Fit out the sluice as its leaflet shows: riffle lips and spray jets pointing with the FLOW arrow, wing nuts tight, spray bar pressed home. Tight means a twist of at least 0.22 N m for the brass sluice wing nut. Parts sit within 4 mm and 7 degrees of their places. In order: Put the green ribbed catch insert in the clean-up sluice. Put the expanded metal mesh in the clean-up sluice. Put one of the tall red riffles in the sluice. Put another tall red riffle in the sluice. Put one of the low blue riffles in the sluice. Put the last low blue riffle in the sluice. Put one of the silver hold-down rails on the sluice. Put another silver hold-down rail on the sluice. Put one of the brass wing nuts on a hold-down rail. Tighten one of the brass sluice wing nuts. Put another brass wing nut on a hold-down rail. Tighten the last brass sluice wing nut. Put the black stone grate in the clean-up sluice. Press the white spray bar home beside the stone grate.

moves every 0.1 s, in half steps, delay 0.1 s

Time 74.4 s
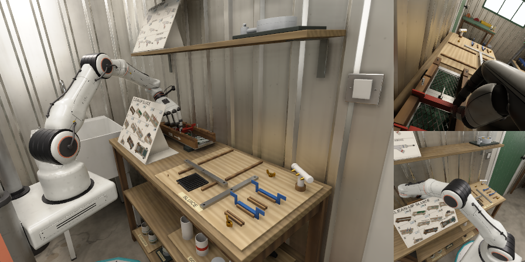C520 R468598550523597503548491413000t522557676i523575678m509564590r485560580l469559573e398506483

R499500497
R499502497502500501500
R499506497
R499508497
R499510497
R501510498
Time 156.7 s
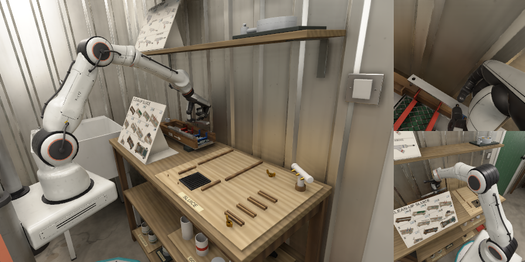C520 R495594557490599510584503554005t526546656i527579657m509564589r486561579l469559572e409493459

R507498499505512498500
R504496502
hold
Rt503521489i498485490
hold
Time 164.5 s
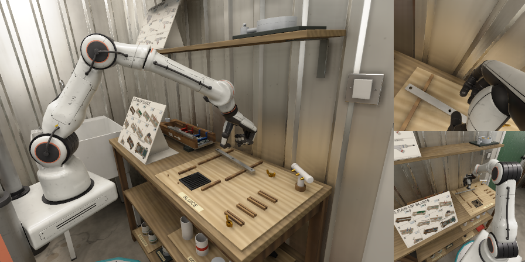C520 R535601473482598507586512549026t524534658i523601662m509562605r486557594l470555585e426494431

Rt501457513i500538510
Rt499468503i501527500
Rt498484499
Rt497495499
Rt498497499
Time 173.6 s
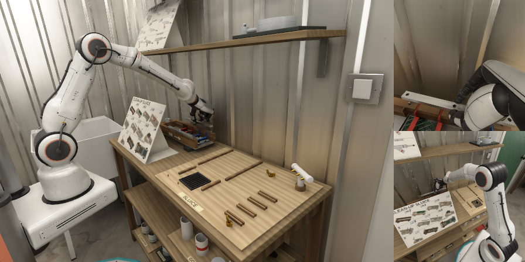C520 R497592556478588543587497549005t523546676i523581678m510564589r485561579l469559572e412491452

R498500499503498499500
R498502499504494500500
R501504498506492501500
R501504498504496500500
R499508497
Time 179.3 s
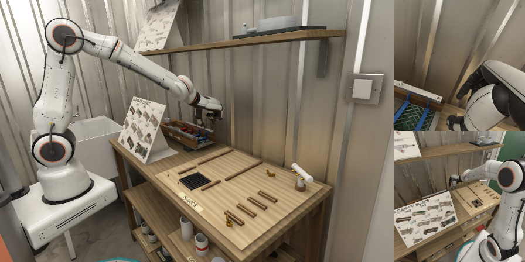C520 R513584508506595532585478549024t521535677i522598678m509561606r486557594l469556585e400482433

R545498402482504487500
R546500404481504488500
R548500401480504490500
R547502403482504491500
R549502406482504491500
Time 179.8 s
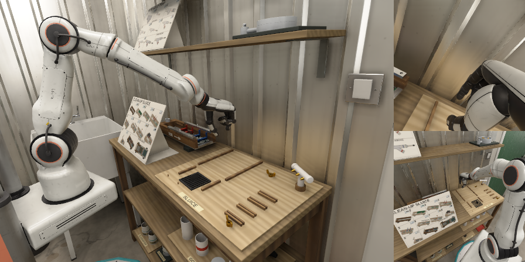C520 R527584481518597516584476549024t521535677i522598678m509561606r486557594l469556585e401482429

R551506407481504493500
R553506408480504495500
R556510407480504495500
R557514410480504495500
R562520417481504497500
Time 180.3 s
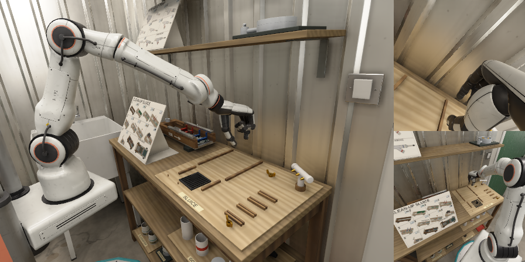C520 R543586455523597499584481550024t521535677i522598678m509561606r486557594l469556585e410485426

R568526422483504498500
R568538436485502499500
R570548450487502500500
R562548466489502499500
R547542477492502498500
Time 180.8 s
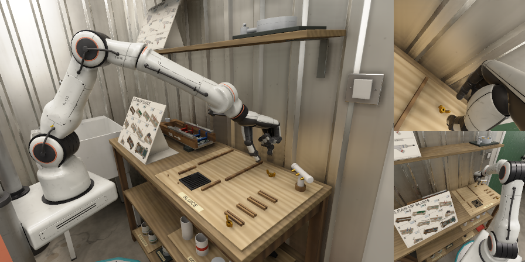C520 R562597438521597486585488551024t521535677i522598678m509561606r486557594l469556585e428495424

R527530487495502497500
R511520496
R502510501
Ri500501500
hold
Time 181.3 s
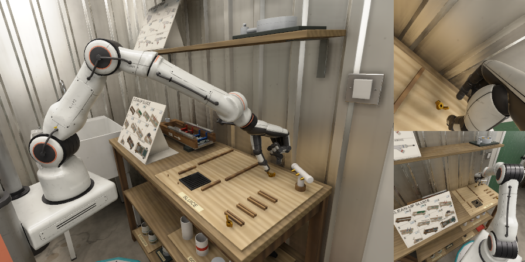C520 R566603436522596484586489550024t521535677i522598678m509561606r486557594l469556585e432499424

hold
hold
hold
R502512501
R504528500
R506538501
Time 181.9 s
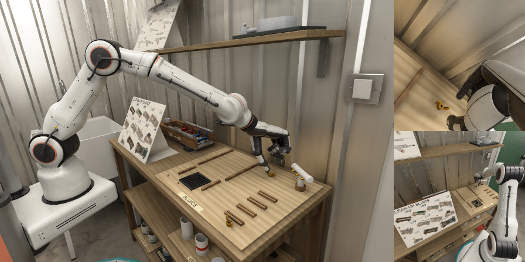C520 R567606436522596484586489550024t521535677i522598678m509561606r486557594l469556585e434500424

R506536501500502500500
R504526502
R499518502
R500506500
hold
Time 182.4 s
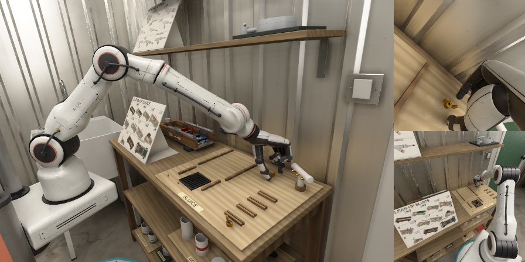C520 R568613436521596484586489549024t521535677i522598678m509561606r486557594l469556585e437503424

hold
R497500501t500503500i500498500
Rt500505500i500496500
Rt500505500i499496500
Rt500505500i499496500
Rt500505500i499496500
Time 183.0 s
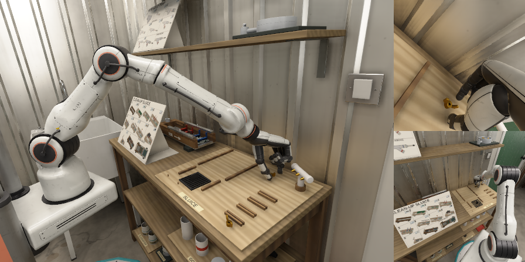C520 R568613436521596484586489549018t521539677i522595678m509561605r486557594l469556585e437503424

Rt500505500i500495500m500501500
Rt500505500i500495500
Rt501505500i501495500
Rt501505500i501495500
Rt501505500i501495500
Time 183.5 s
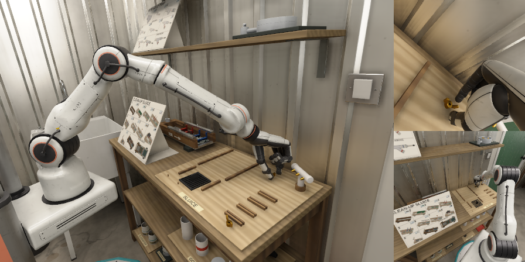C520 R568613436521596484586489549007t521546677i523588678m509562605r486557594l469556585e437503424

Rt501505500i501495500
Rt500505500i500495500
Rt500505500i500495500
Rt500505500i500495500
Rt500505500i500495500
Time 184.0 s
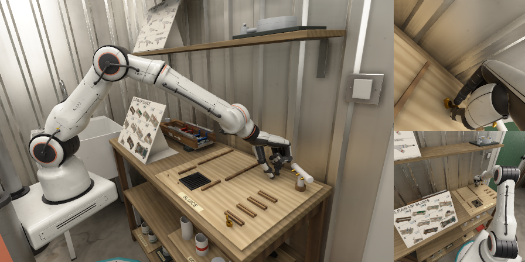C520 R568613436521596484586489549000t521554677i523580678m509562605r486557594l469556585e437503424

Rt500505500i500494500
Rt500501499i500498499
Rt501507497i502492497m500500498r500500498l501500498
Rt501514494i502487494m500499495r500500496l501501496
R498494499t502518494i503484494r500500496
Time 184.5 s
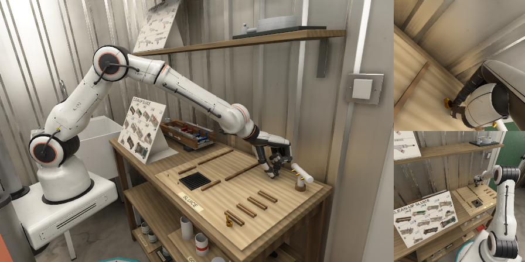C520 R568613436521596484586489549000t521556676i523577678m509562603r486557592l470556583e437503424

R498486499m500500495r500500496l501501496
R498478499i503484494m500500495r500500496l501501497
R498474499r500500496l500501497
R498474499m501500496r499501496l500501497
R497478501m501500496r499501496l500501497
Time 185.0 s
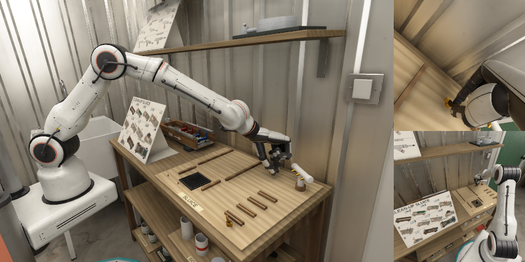C520 R568609436522596484586489549000t522558676i524577678m509562596r486557586l470558577e436502424

R497488501
Rm500500496r500501496l500501497
hold
Rm500501497r500502497l500501498
R497494501
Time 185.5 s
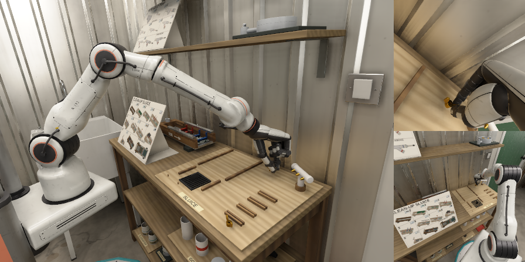C520 R568607436521596484586489549000t522558676i524577678m510562590r486559580l469559573e435501424

R493480505m500502498r499502499l500500499
R487462516
R479446532
R469438549
R459438564500498500500
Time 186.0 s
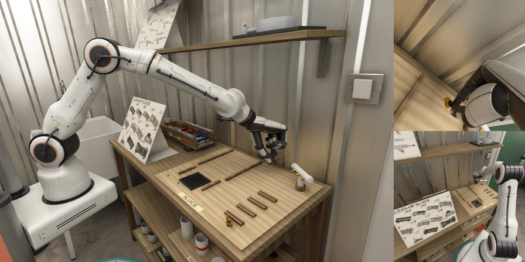C520 R564597443522596484586489549000t522558676i524577678m510564589r485560580l468559572e429496426

R453440575
R450452582
R449466584
R447476588499498502500
R448480586
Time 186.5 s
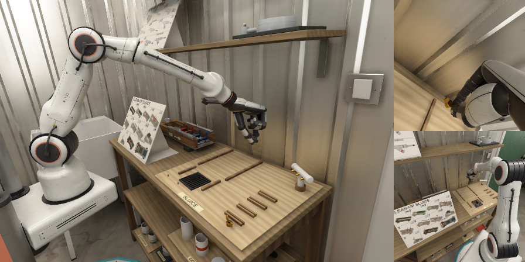C520 R550586465523596484585488551000t522558676i524577678m510564589r485560580l468559572e416488432

R451486580
R451490580
R450494582
R449494584500498500500
R447496588
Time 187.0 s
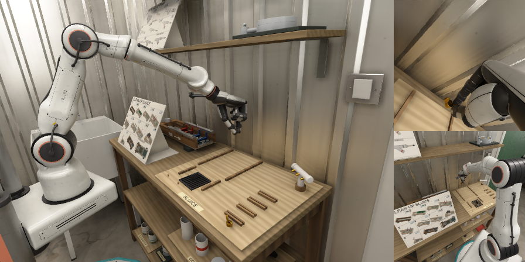C520 R537583488523596484585488551000t522558676i524577678m510564589r485560580l468559572e409486438

R443498595
R443498596
R444496593
R444498593500498500500
R444498593
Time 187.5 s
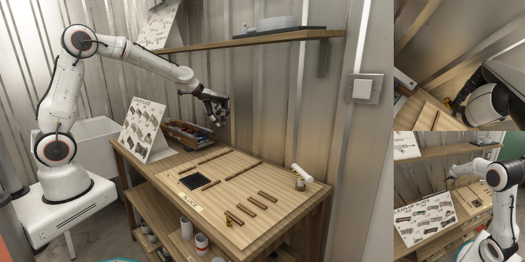C520 R521583514523596484585488552000t522558676i524577678m510564589r485560580l468559572e404486445

R443498592
R443498592502498501500
R444500593
R443500595
R447500588502498501500
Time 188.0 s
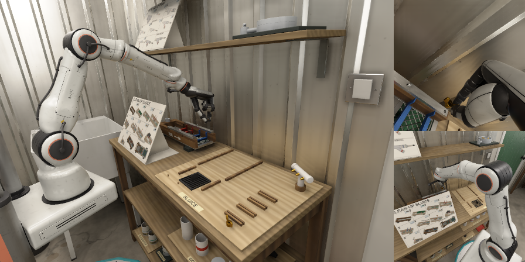C520 R506584540523596484584488553000t522558676i524577678m510564589r485560580l468559572e402488454

R450502582
R462512562500498500500
R475522541
R488522519
R496516503
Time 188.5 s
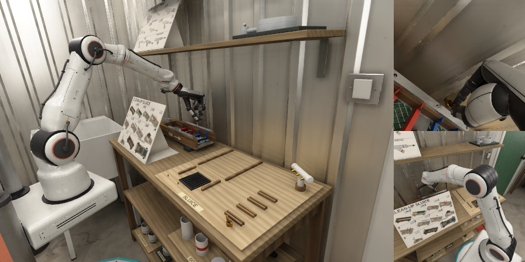C520 R497588555523596484584488553000t522558676i524577678m510564589r485560580l468559572e402492463

R499508497
hold
R499498497
Rt503515495
hold
hold
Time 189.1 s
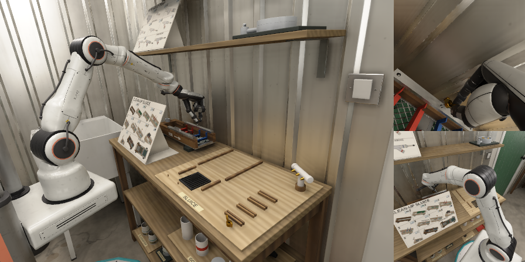C520 R496589555523596485584488554000t522557676i524577678m510564589r485560580l468559572e402492463

hold
R502498496
hold
hold
hold
R497500496504502497500
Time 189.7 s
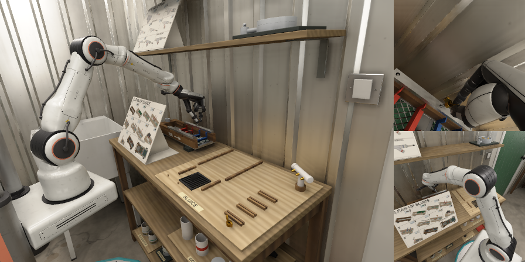C520 R497589555523596485584488554000t522557676i524577678m510564589r485560580l468559572e402492463

R496502496505506494500
R495504497505506494500
R496508498
R499510497
R501510498
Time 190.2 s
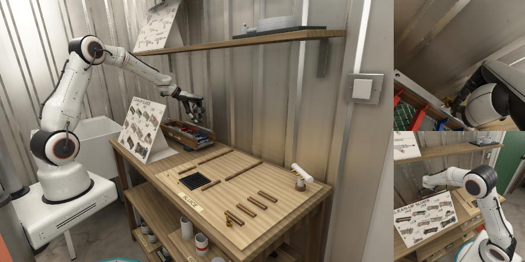C520 R496591554526596487585484550000t522557676i524577678m510564589r485560580l468559572e401492463

R500510500
R498510499
R499506497
hold
hold
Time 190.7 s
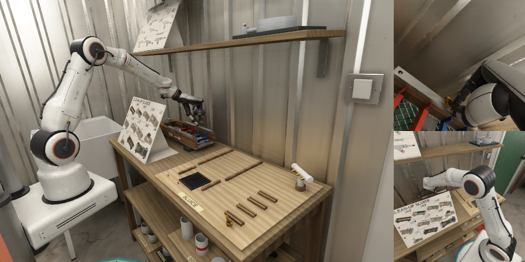C520 R496593555526596487585484551000t522557677i524578678m510564589r485560580l468559572e402492463

Rt502512496i502487495
Rt500504499i500496499
Rt500499500i500501500
Rt500499500i500501500
R499498497t500498500i500502500
Rt500498500i500502500
Rt500494500i499506500m500499502r500499502l500499502
Rt500489500i498511500m500500503r501496505
Rt500484500i498515500m499498510r500498508l501497507
Rm499499506r500499506l501499504
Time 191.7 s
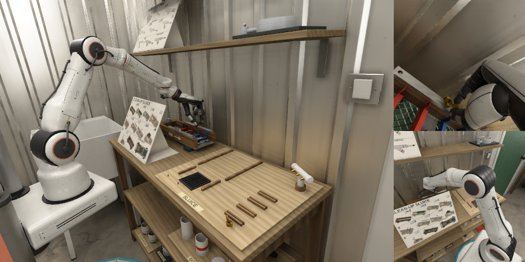C520 R496593555526596487585484551008t522547677i522587678m510564591r486558583l468558574e402492463

Rm499499509r500500504l501498507
Rm500500508r500500503l501499506
Rr500500503l501498504
Rr500500503l501500502
R499498497502500501500t500498500i500502500r500500503l501500501
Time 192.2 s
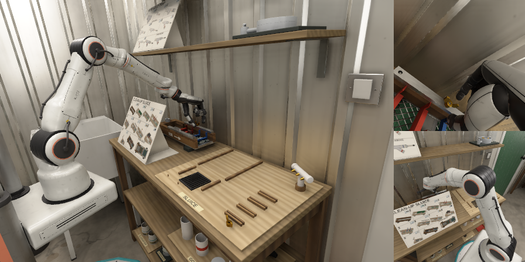C520 R496593555526596487585484551021t522537677i522596678m509562604r486557591l469555583e402492463

R499498497504500504500t500492500i500507500m500500501r500500503
R500496496508500511500t500487500i500512500
R500496491515498519500t500485500i500514500
R501494489520498523500
R499494488521498526500
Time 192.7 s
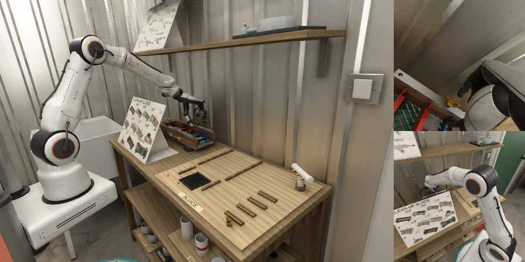C520 R496593554516599495586489550043t522522677i522610678m509562605r486557594l470555584e403491460

R500494491522496527500t500499500
R500494491521496526500
R501496489521498526500
R500496491521498526500
R500496491522496527500
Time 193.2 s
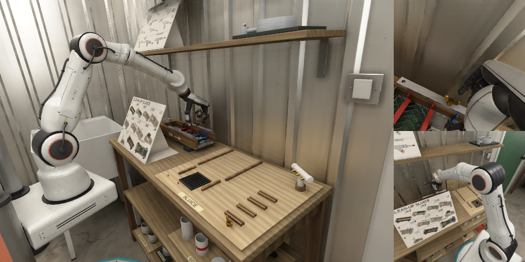C520 R495592553492599513586500552046t522520677i522613678m509562605r486557594l470555584e407490455

R500496491522496527500
R502498492521498524500
R501496494520498523500
R499496493517498520500
R498498495512498513500
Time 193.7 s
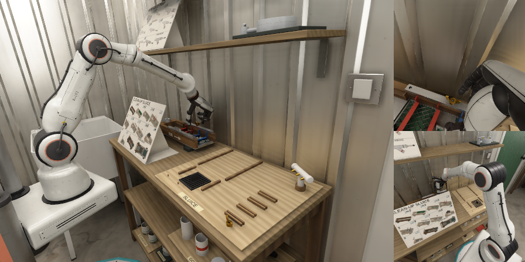C520 R494591552470591529583509555046t522520677i522613678m509562605r486557594l470555584e413492452

hold
hold
hold
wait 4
R493500487500498500500
R488500476502494501500
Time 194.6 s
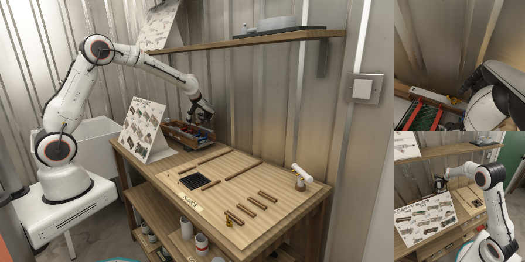C520 R494591552467589532582511556046t522520677i522613678m509562605r486557594l470555584e414492451

R483500471
R477500470500498500500
R471500474
R462500478i499498499
R458498495i499496499
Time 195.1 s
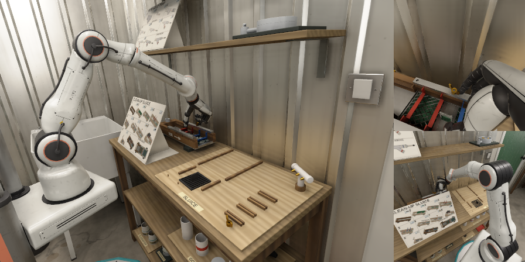C520 R488592545466588532581510558048t522520677i522616678m509562605r486557594l470555584e409488447

R459498511
R469498527i501497500
R479500537
R496498538
R511498537i501500501
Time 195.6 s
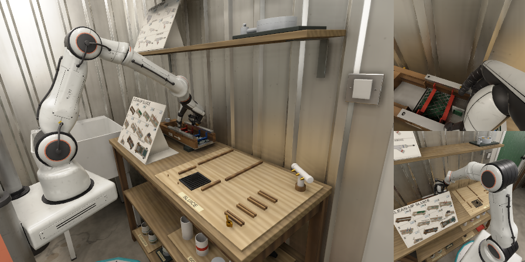C520 R480592550466589531581511558045t522520677i521611677m509562605r486557594l470555584e406488449

R526498529i501502501
R534500517i501504501
R540500500i500506500
R539500484i499506500
R530498471i498505500
